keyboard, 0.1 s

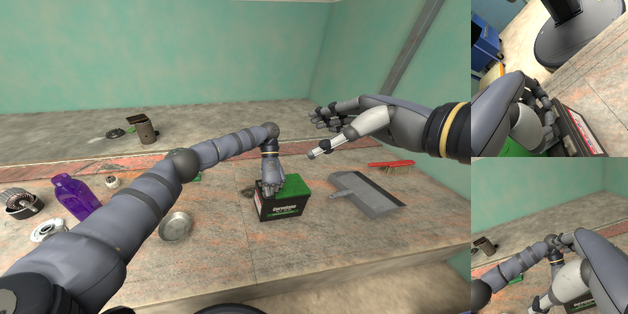R 143 140 259, -75 57 35, 34 -13 93, 96, tips 15 -12 123, 21 106 124, 4 106 125, -13 107 122, -28 104 102. L 108 464 387, 0 100 -4, -6 4 100, 0, tips 18 -36 105, 19 -56 107, 6 -43 69, -10 -40 61, -21 -39 55. Camera 939, 0 61 80, 100 0 0

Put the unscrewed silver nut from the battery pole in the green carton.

L> q5 index 0 1 0 middle 0 0 -2 ring 0 0 -2 little 0 -1 -2
